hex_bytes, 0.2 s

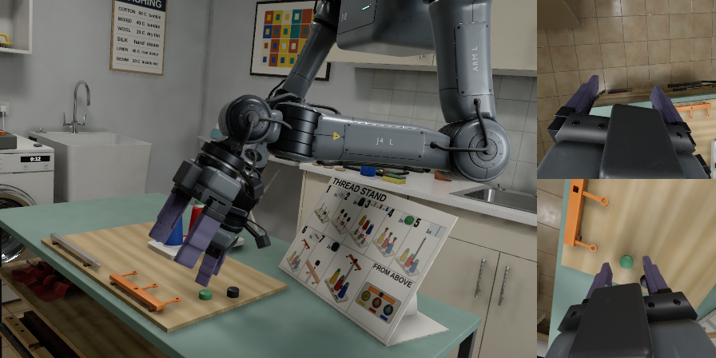R -92 411 970, -28 96 7, 23 -1 97, 56. L -114 230 635, -40 88 -25, -54 0 84, 94. Base. Camera 1280, 2 19 98, 99 -10 0

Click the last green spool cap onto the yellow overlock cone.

7F07E38088048017F3663800800800800800800000800800800
